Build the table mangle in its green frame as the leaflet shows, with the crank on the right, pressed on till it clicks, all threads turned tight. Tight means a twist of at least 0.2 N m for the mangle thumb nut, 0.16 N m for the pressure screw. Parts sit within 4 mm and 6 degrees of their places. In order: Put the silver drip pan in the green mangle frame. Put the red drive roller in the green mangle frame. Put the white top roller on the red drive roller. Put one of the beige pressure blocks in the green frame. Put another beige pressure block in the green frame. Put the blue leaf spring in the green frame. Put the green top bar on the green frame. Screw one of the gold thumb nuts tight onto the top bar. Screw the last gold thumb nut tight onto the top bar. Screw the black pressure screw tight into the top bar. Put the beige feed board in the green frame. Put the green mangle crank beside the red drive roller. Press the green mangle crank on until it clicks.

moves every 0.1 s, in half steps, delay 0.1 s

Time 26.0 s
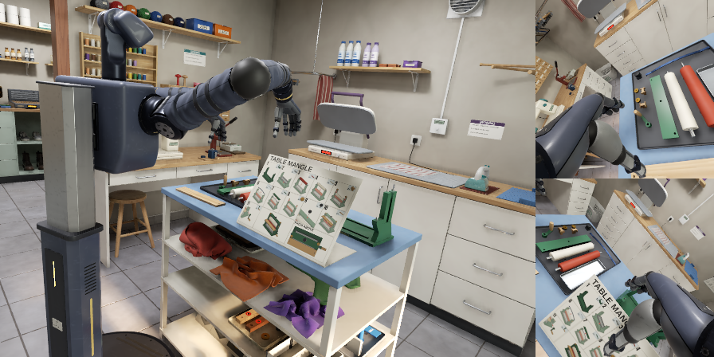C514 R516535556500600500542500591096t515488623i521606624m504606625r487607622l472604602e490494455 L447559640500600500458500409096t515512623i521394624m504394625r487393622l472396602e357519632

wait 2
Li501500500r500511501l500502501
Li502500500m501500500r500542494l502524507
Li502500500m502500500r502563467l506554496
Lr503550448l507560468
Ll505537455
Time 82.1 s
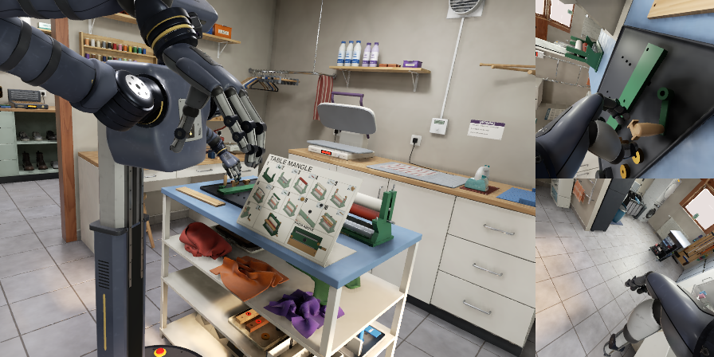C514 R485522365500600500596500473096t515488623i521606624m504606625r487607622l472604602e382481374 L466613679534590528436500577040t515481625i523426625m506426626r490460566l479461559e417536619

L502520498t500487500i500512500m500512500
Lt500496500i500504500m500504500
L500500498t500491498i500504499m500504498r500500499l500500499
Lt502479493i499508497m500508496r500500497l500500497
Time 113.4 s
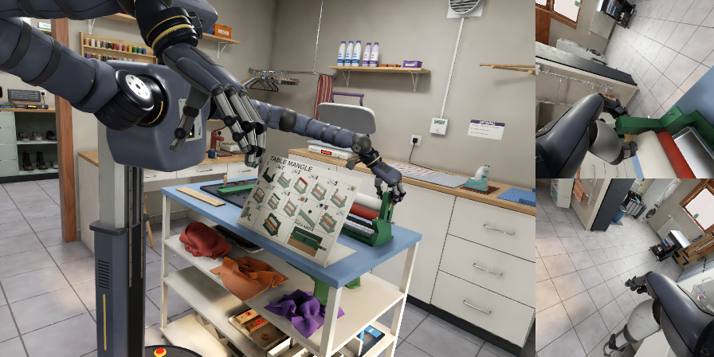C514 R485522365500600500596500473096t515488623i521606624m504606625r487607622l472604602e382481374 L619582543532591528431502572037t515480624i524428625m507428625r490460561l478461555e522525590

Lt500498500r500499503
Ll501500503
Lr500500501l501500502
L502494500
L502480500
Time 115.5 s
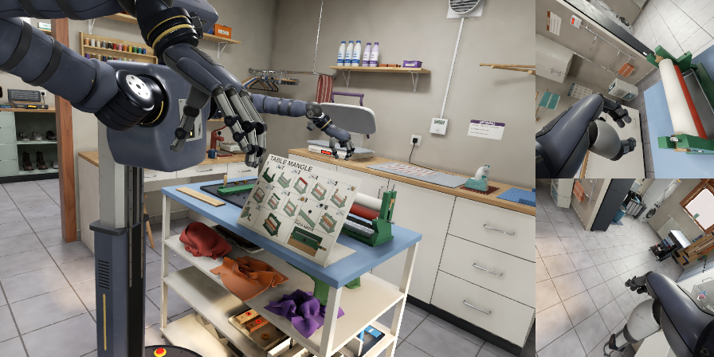C514 R485522365500600500596500474096t515488623i521606624m504606625r487607622l472604602e382481374 L581558600526594524410515541025t515473625i523433625m506434625r490460566l478461560e473512627

L432552601482468498500e420490511
L428554600482464498500e423494507
L426554598480462496500e425496503
L424556594481458494500
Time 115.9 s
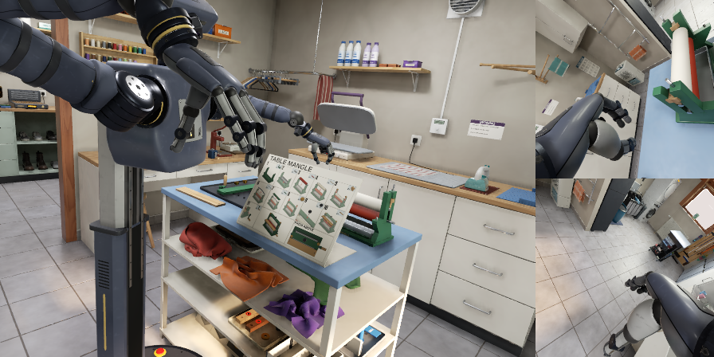C514 R485522365500600500596500474096t515488623i521606624m504606625r487607622l472604602e382481374 L566569622522596517403519517025t515473625i523433625m506434625r490460566l478461560e455510630

L424560594481456494500
L430562594480454496500
L438564599482452500500
Re500500502 L448566603485452504500e488534499
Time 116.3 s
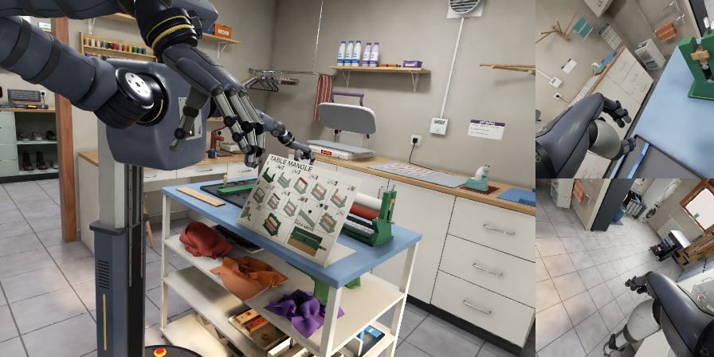C514 R485522365500600500596500474096t515488623i521606624m504606625r487607622l472604602e382480374 L550582642522597510405524481025t515473625i523433625m506434625r490460566l478461560e442511629

L459568606489452511500e514532502
L469570607490450515500
L478568598492454515500
L484562583494462513500
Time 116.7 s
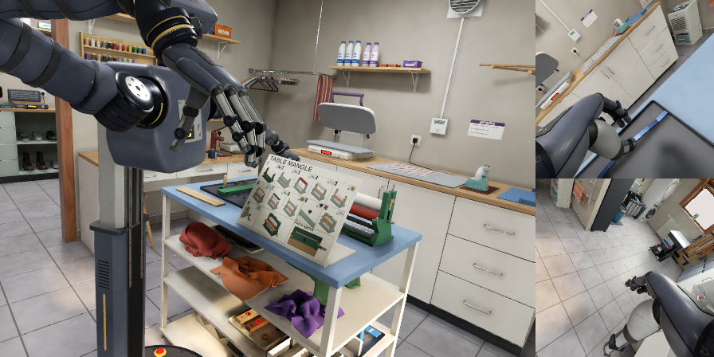C514 R485522365500600500596500473096t515488623i521606624m504606625r487607622l472604602e382482374 L540598665513599506417514446025t515473625i523433625m506434625r490460566l478461560e445517630

L489554557497474510500
L497542528500486504500e553496496
L501526508e538496499
hold
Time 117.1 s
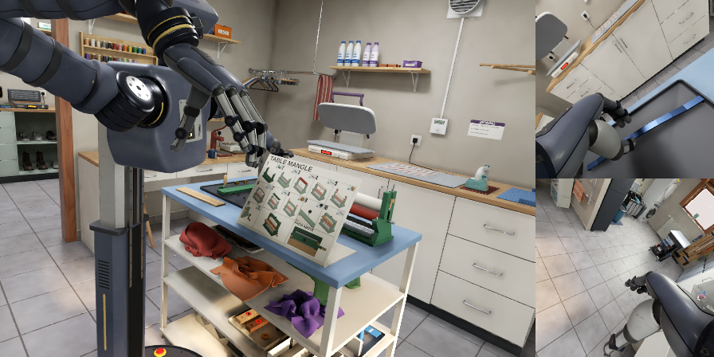C514 R485522365500600500596500474096t515488623i521606624m504606625r487607622l472604602e382481374 L537610678505600504429507430025t515473625i523433625m506434625r490460566l478461560e458517630

L500502500
hold
hold
L500512498502500502500
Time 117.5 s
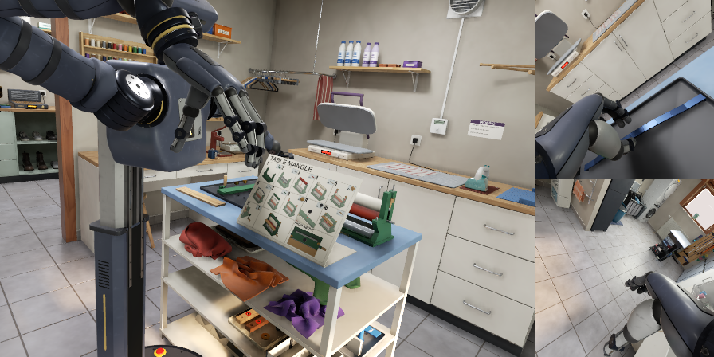C514 R485522365500600500596500474096t515488623i521606624m504606625r487607622l472604602e382481374 L537611678505600505430507429025t515473625i523433625m506434625r490460566l478461560e460517630

L500524496
L502528498e533498496
L502526500e537496494
L500518500e523496495
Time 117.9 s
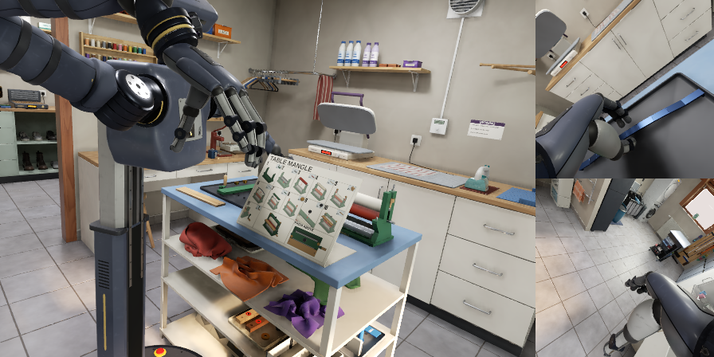C514 R485522365500600500596500474096t515488623i521606624m504606625r487607622l472604602e382481374 L537615678504600505430507429025t515473625i523433625m506434625r490460566l478461560e464517629

hold
hold
Lt500494500i500503500m500504500
Lt500493500i500504500
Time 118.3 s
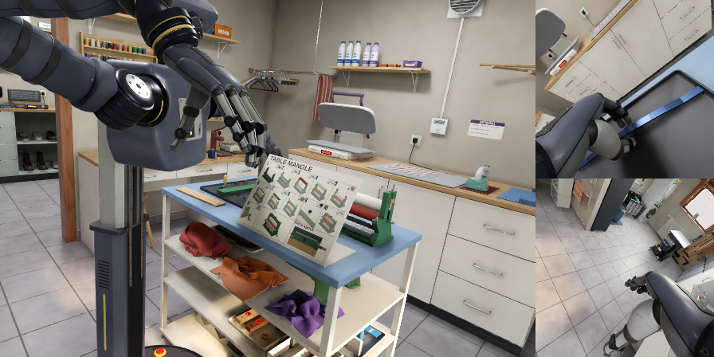C514 R485522365500600500596500474096t515488623i521606624m504606625r487607622l472604602e382480374 L537617678504600505430507429024t515473625i523433625m506434625r490460566l478461560e468517628

Lt500494500i500504500m500504500
L500500500t500494500i500504500m500505500
Lt500495500i500504500
Lt500495500i500505500m500505500
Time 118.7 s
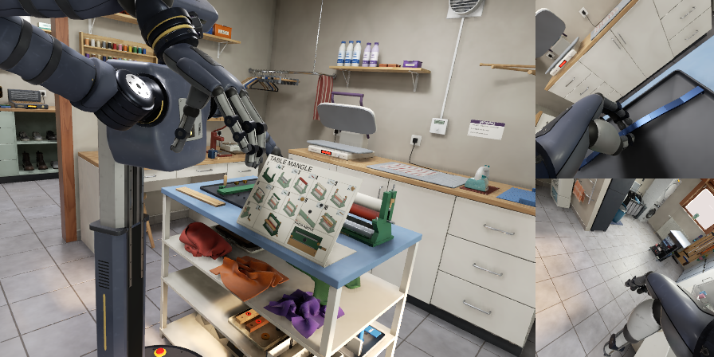C514 R485522365500600500596500474096t515488623i521606624m504606625r487607622l472604602e382480374 L537617678504600505430507429011t515465625i523439625m506440625r490460566l478461560e467517628

Lt500500499i500505500m500499500
Lt501494498i500502499m500502499
Lt502486495i499504498m500506497r500499498l501499498
Lt502478492i499507497m500509496r500500497
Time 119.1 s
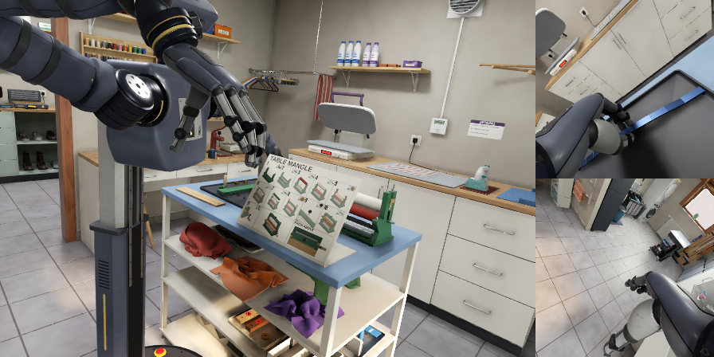C514 R485522365500600500596500474096t515488623i521606624m504606625r487607622l472604602e382480374 L537617678504600505430507429009t515465625i524441626m506440625r490460566l478461560e467517629

Lt502479492i498509497m499510496r500500497l501499497
Lr500500497
Lr500500497l500500498
Lm500510495r500500497l500500498
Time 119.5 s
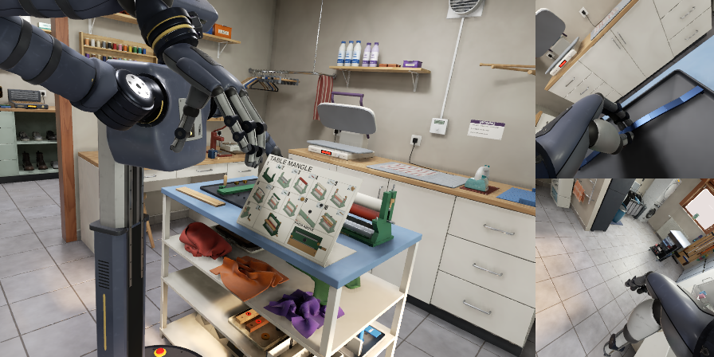C514 R485522365500600500596500474096t515488623i521606624m504606625r487607622l472604602e382480374 L537617678504600505430507429007t515462624i523441625m506441626r490460562l479460556e467517629

Lr500500497l500500498
L500498500
L500486500r500499497l500499498
L500470498e475486505
L501446494e459480507
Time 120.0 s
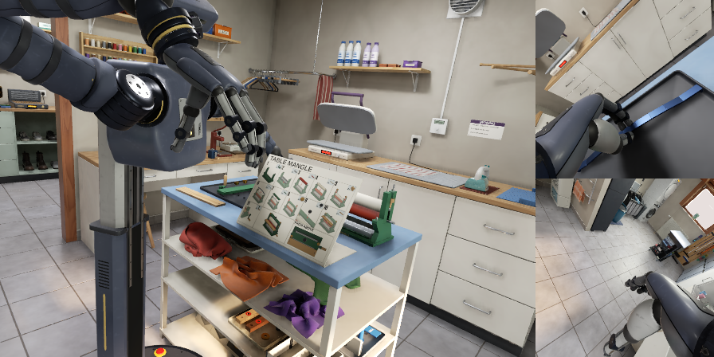C514 R485522365500600500596500474096t515488623i521606624m504606625r487607622l472604602e382480374 L537616678504600505429507429007t515463624i523441625m507441625r490460559l478460554e466516629

Re500496502 L503426488r500499499l500499498e447480506
L513418471
L526420453
L538420434500502500500r499499499
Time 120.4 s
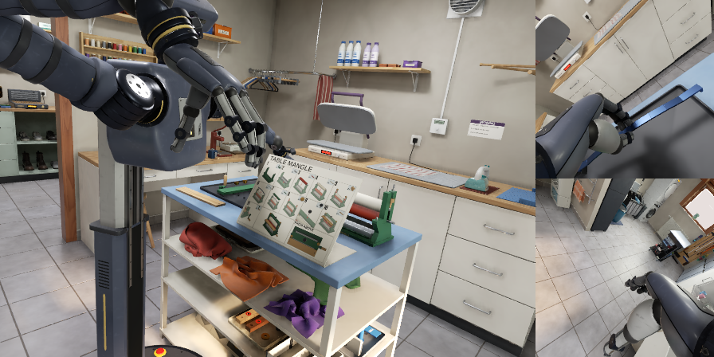C514 R485522365500600500596500474096t515488623i521606624m504606625r487607622l472604602e382480374 L538602675504600505430507429007t515463624i523441625m507441625r490458557l478458551e456512630

L543418423
L546420415
L549424411498502500500
L551430407
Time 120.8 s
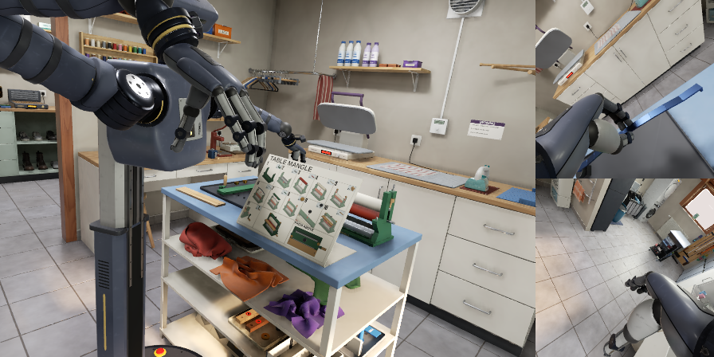C514 R485522365500600500596500473096t515488623i521606624m504606625r487607622l472604602e382480374 L547585659504600506429507430007t515463624i523441625m507441625r490458556l478458551e452511630

L554436404498502502500
L556444400
L556452398
L557456396500502502500
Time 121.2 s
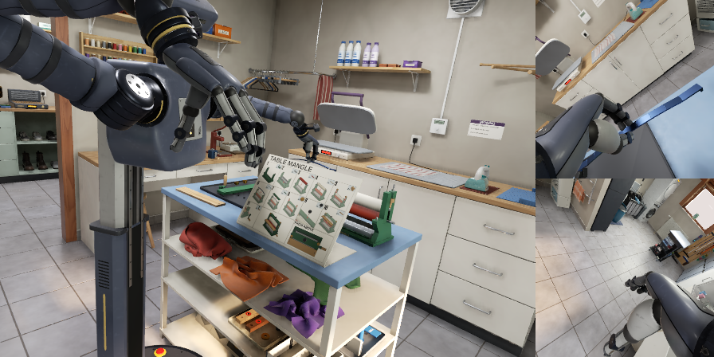C514 R485522365500600500596500473096t515488623i521606624m504606625r487607622l472604602e382480374 L559570638504600505428506431007t515463624i523441625m507441625r490458556l478458551e459511630

L557456396
L557456396498502500500
L557458396498502500500
L557464394
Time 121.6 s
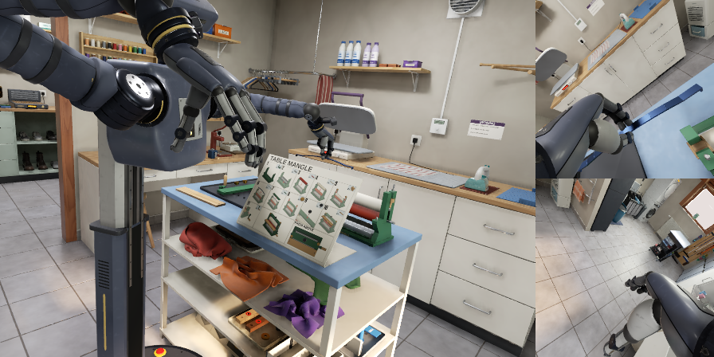C514 R485522365500600500596500473096t515488623i521606624m504606625r487607622l472604602e382480374 L571561615504600504427505431007t515463624i523441625m507441625r490458556l478458551e475512627

L559472392500502502500
Re500502500 L559484390e595496449
L559496390500502500500e591492442
Re500506496 L559506392
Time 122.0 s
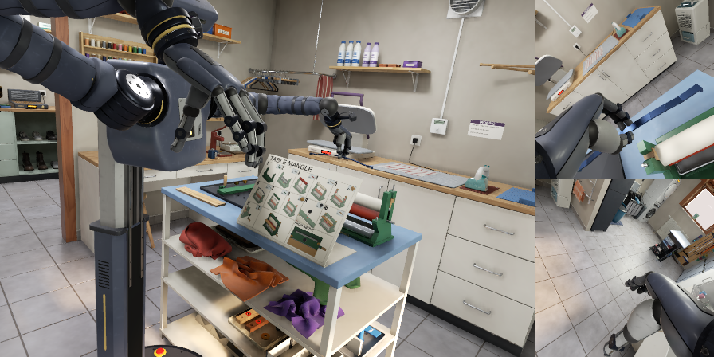C514 R485522365500600500596500474096t515488623i521606624m504606625r487607622l472604602e382480375 L584555592503600503427504432007t515463624i523441625m507441625r490458556l478458551e496513618

L555520396500502500500t501481493i499510496r500499500
L544536417
L531544441
L516542470
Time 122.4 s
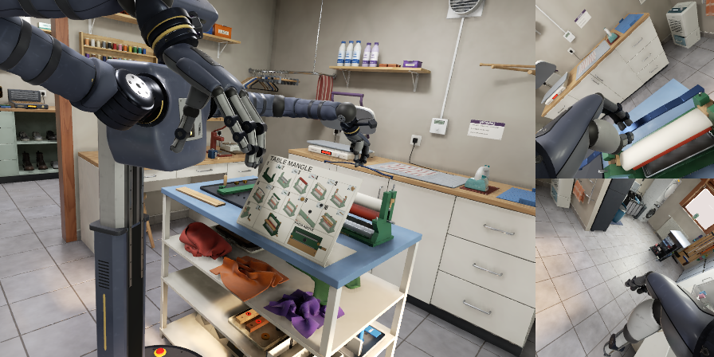C514 R485522365500600500596500473096t515488623i521606624m504606625r487607622l472604602e382481374 L595559570503600504426504433007t515463624i523441625m507441625r490457556l478458551e513513604

L505534491t502480492i499508497
L498520502498500500500
L498504502
hold
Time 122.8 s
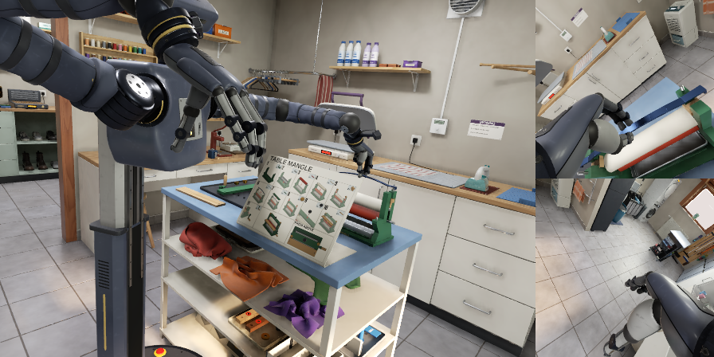C514 R485522365500600500596500474096t515488623i521606624m504606625r487607622l472604602e382481374 L598567566503600503426504433007t514463624i524441625m507441625r490457556l478458551e515516600

hold
L502500498502500502500
L502502498505498507500
L502504498505496507500
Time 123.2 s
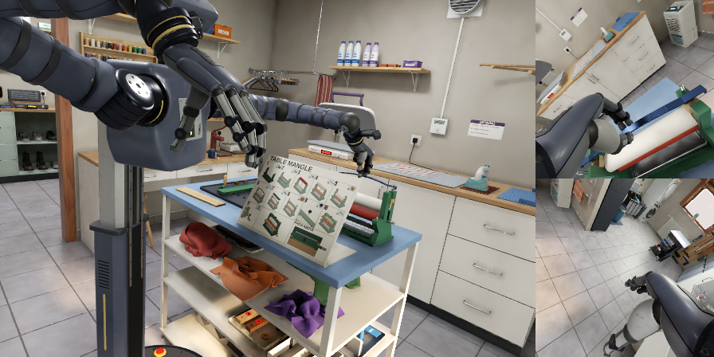C514 R485522365500600500596500474096t515488623i521606624m504606625r487607622l472604602e382481374 L598567566502600503426504433007t514463624i524441625m507441625r490457556l478458551e516516600

L502504498503496506500t503481493
L500506500504498504500
L500508500
L500514500
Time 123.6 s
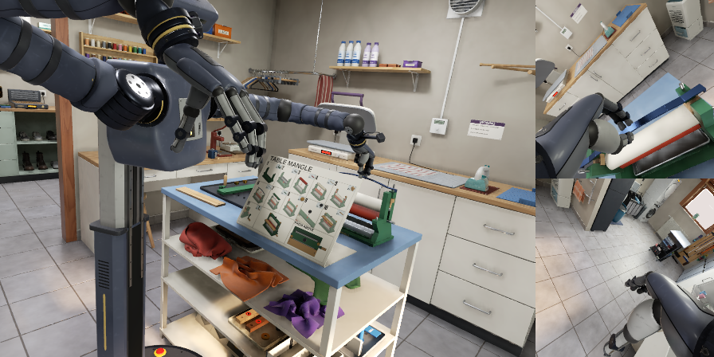C514 R485522365500600500596500474096t515488623i521606624m504606625r487607622l472604602e382481374 L598568566497600506427502432007t515463624i524441625m507441625r490457556l478458551e518516597

L500518500
L500522500
L500524500
L498522500
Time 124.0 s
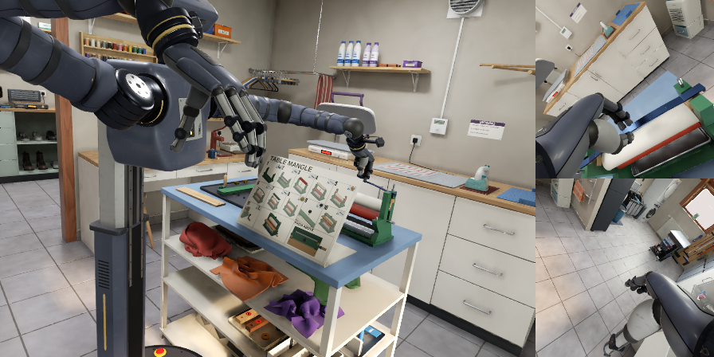C514 R485522365500600500596500474096t515488623i521606624m504606625r487607622l472604602e382481374 L598572566497600507427503432007t515463624i524441625m507441625r490457556l478458551e518518597

L498518500
Le502496498
L500502500
hold
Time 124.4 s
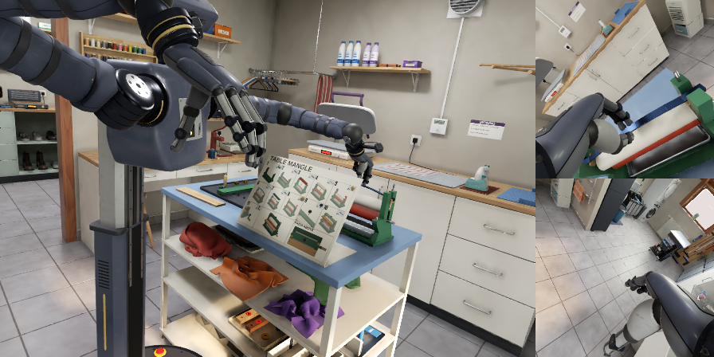C514 R485522365500600500596500474096t515488623i521606624m504606625r487607622l472604602e382481374 L598576566497600507427503432007t515463624i524441625m507441625r490457556l478458551e518519597

hold
Lt502485495i499506498m499508497
Lt501495499i499502500m500503499
Lt500501500i500499500m500499500
Lt500502500i500498500m500498500
Lt500503500i500497500m500497500
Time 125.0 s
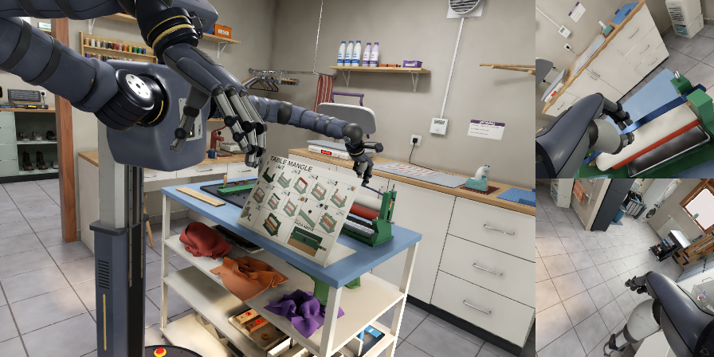C514 R485522365500600500596500473096t515488623i521606624m504606625r487607622l472604602e382481374 L598576566497600507427503432009t515464625i524440625m507440626r490457556l478458551e518518597

Lt500504500i500496500m500496500
Lt500505500i500496500m500496500r500502503l500502504
Li500499500m500499500r500501503l500501503
Lr500502506l501502505
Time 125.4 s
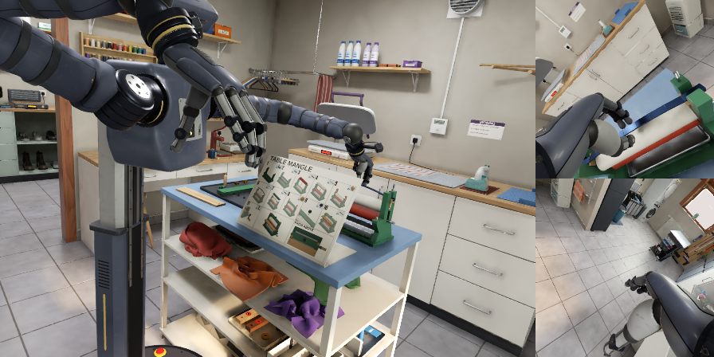C514 R485522365500600500596500474096t515488623i521606624m504606625r487607622l472604602e382481374 L598576566497600507427503432018t515469625i524436625m507436626r490457557l478459552e518518597

Lr500500504l501500503
Lr500500504l500500503
Li500499500r500500502l500500502
Lr500500502
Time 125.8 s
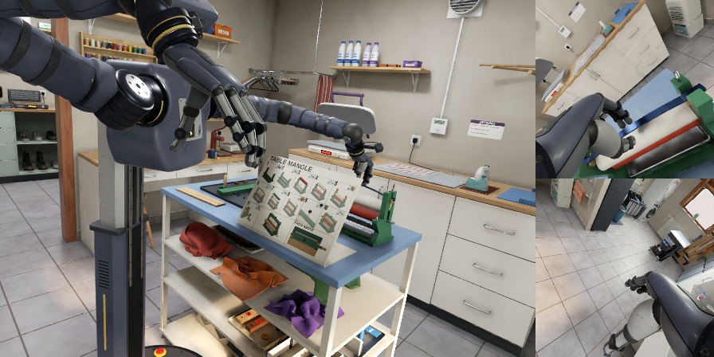C514 R485522365500600500596500474096t515488623i521606624m504606625r487607622l472604602e382481374 L598576566497600507427503432019t515470625i524436625m507436626r490459563l478460557e518518597

Lr500500502l501500501
Ll501500501
L500498500r500501501
L500486500l500501501
L498470502t500504500i500497500m499496500r500501501
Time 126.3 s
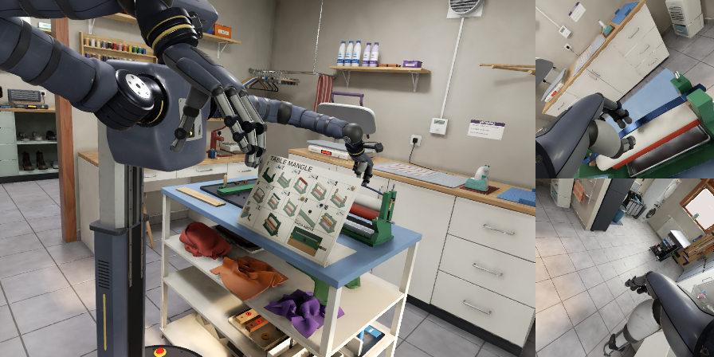C514 R485522365500600500596500474096t515488623i521606624m504606625r487607622l472604602e382481374 L598576566497600507427503432020t515470625i524435625m507436626r490459566l479460559e518518597

L489454511500504500500t500512500i500488500m499488500
L473446521498510500500t500520500i500481500m500480500
L448454544498518500500t500519500i500482500m500481500
L426468564498526500500
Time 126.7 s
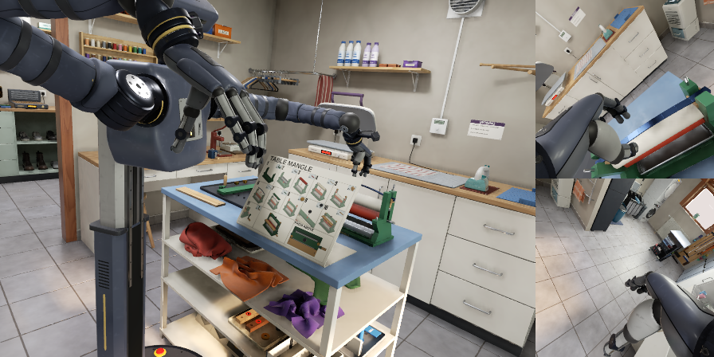C514 R485522364500600500596500474096t515488623i521606624m504606625r487607622l472604602e382481374 L594566569498600506424502436050t515485625i524420625m506420626r490460566l478461559e515516601

L410478576498532500500
L404482579498536500500
L402490581498538500500
L402500581498538502500
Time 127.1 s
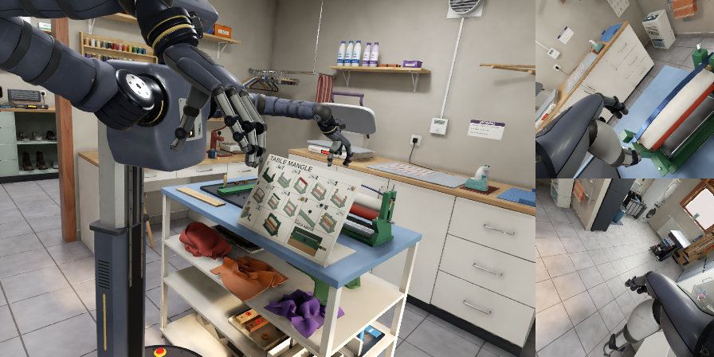C514 R485522365500600500596500474096t515488623i521606624m504606625r487607622l472604602e382481374 L575561586500600506410503456066t515494625i524413625m506412626r490460566l478461559e492514620

L402510581498536502500e348492544
L404518581498536502500e350498529
L406526580498536500500e356500511
L406530580498536500500
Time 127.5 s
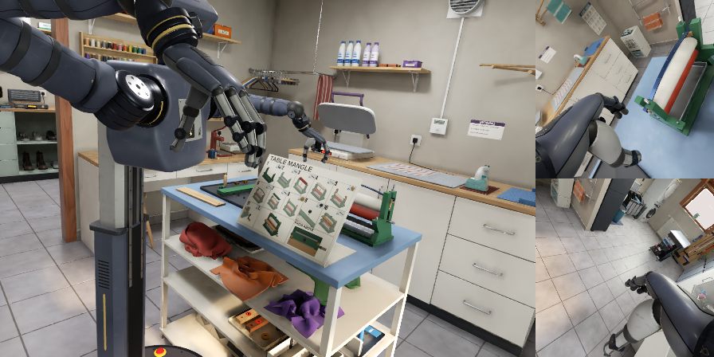C514 R485522365500600500596500474096t515488623i521606624m504606625r487607622l472604602e382481374 L554564603501600505402502483066t515494625i524413625m506412626r490460566l478461559e459512630

L404532579498536502500
L406532580498536502500e391498481
Re500496502 L406532580498536500500e408512477
L408534580498536500500e420528474
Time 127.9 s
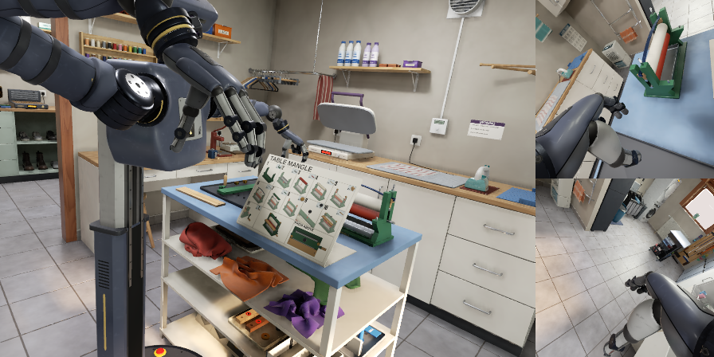C514 R485522365500600500596500474096t515488623i521606624m504606625r487607622l472604602e382481374 L533571620502600502400502509066t515494625i524413625m506412626r490460566l478461559e432511628

L408540580500536502500e440542477
L408544578500536502500e454546478
L411550574498536502500e470550482
L413554572498536500500
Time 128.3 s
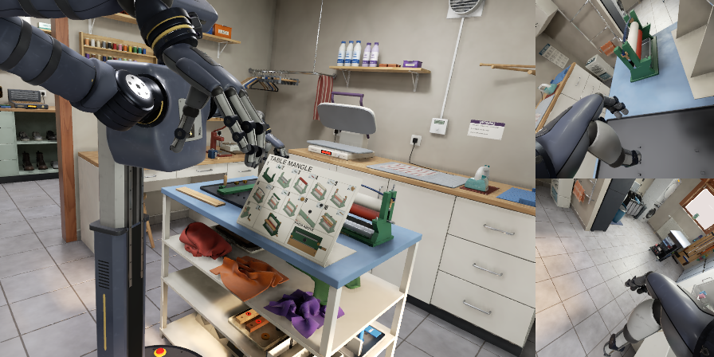C514 R485522365500600500596500474096t515488623i521606624m504606625r487607622l472604602e382481374 L513580637502600501406502535066t515494625i524413625m506412626r490460566l478461559e418519622

L417562571500534500500
L419568569500532502500
L419570569500532502500
L424572566502530502500
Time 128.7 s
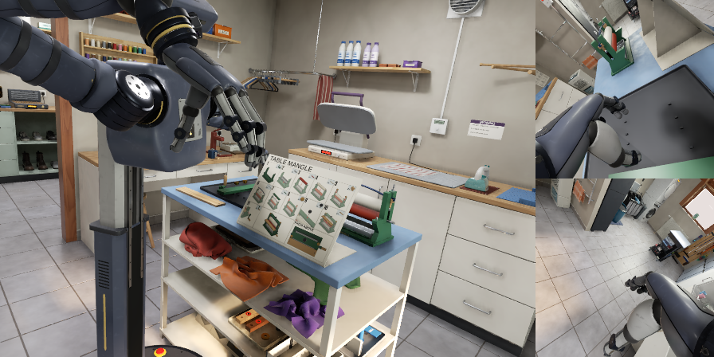C514 R485522365500600500596500474096t515488623i521606624m504606625r487607622l472604602e382481374 L494594653502600499418503557066t515494625i524413625m506412626r490460566l478461559e417529620

L435570555502526502500
L448564544500520502500
L471550527502512502500
L491536511
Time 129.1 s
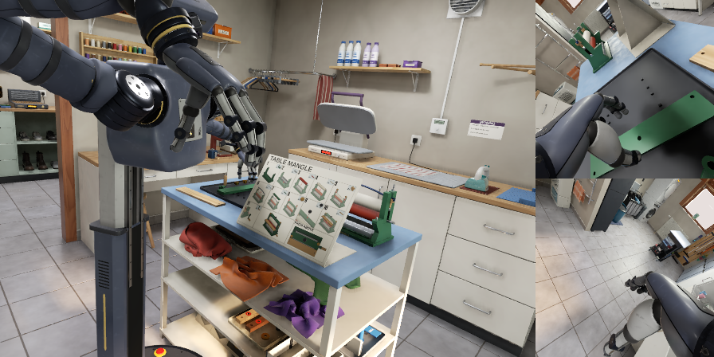C514 R485522365500600500596500474096t515488623i521606624m504606625r487607622l472604602e382481374 L481608664502600498429503570066t515494625i524413625m506412626r490460566l478461559e425536622

L498520502
hold
hold
L500498500500500500500
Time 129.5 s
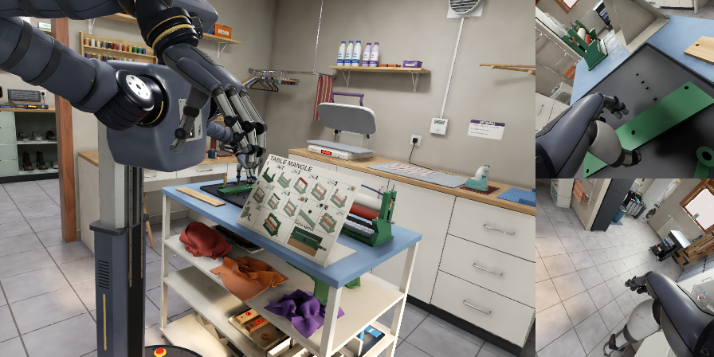C514 R485522365500600500596500474096t515488623i521606624m504606625r487607622l472604602e382481374 L481612664501600499429502571066t515494625i524413625m506412626r490460566l478461559e428538622

L500502500
L502514500
L504526498
L504534498
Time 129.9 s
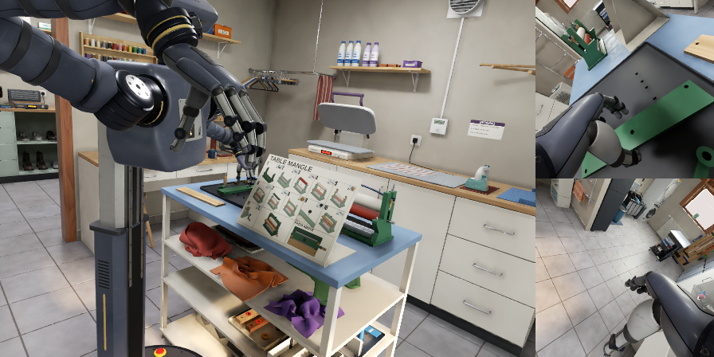C514 R485522365500600500596500474096t515488623i521606624m504606625r487607622l472604602e382481374 L481614664501600499429502571066t515494625i524413625m506412626r490460566l478461559e428539622

L502532500
L500520500
L500506500
hold
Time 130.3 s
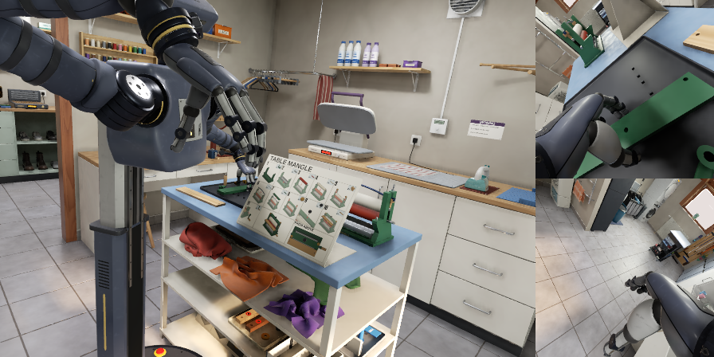C514 R485522365500600500596500474096t515488623i521606624m504606625r487607622l472604602e382481374 L481619664501600499429502571066t515494625i524413625m506412626r490460566l478461559e431542622

Lt500497500i500504500m500504500
Lt500490500i500512500m500512500
Lt500490500i500512500m500512500
Lt500490500i500510500m500511500
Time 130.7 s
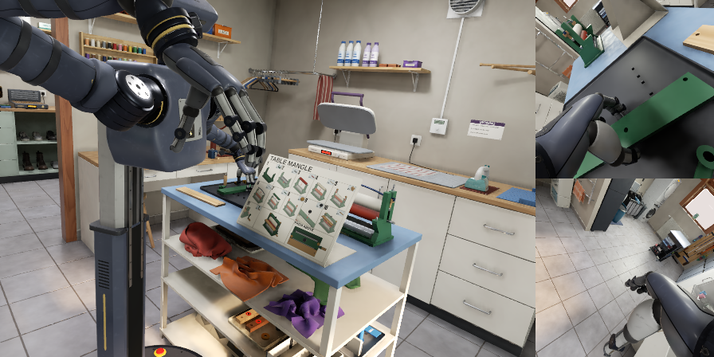C514 R485522365500600500596500473096t515488623i521606624m504606625r487607622l472604602e382481374 L481619664501600499429502571053t515488625i524420626m506420626r490460566l478461559e431542622

Lt500495499i499503500m500503499
Lt502476495i498510498m500510496r500500497l501499498
Lt503460488i498519495m499518493
Lt504456486i498522495m499521493r500500497l501500497
Lt505455485i498525494m499524492r500500497l500500498
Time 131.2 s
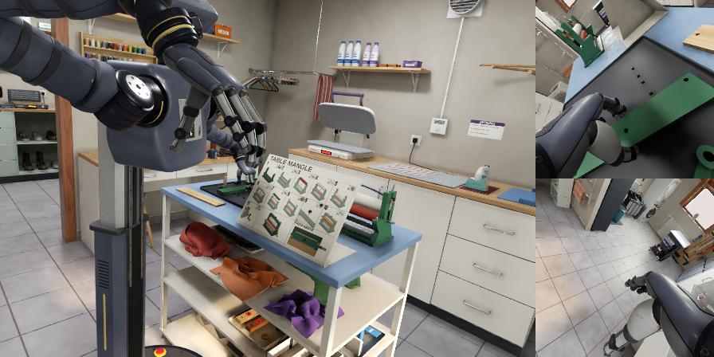C514 R485522365500600500596500473096t515488623i521606624m504606625r487607622l472604602e382481374 L481619664501600499429502571048t515485624i524422625m506422625r490460564l479460558e431542622

Lr500500497l500500498
Lr500500497l500500498
Lt505455484r500500497l501499498
hold
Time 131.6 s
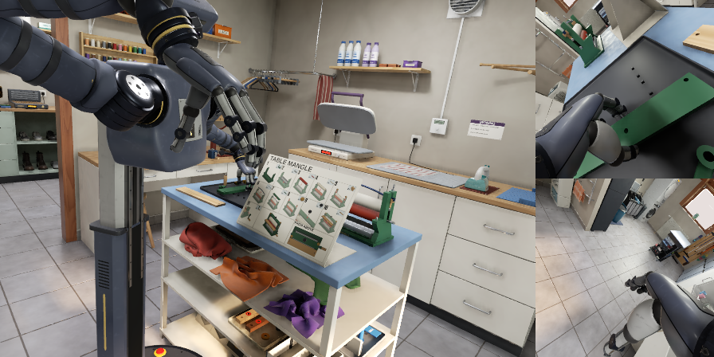C514 R485522365500600500596500474096t515488623i521606624m504606625r487607622l472604602e382481374 L481619664501600499429502571047t515485625i524423625m506423625r490460560l479460555e431542622

L500498500r500499497l500499498
L500486500
L502468500
L507442495502500500500t504455484r500499499l500499498
L516422484504500502500t504456485i498524494m500522493
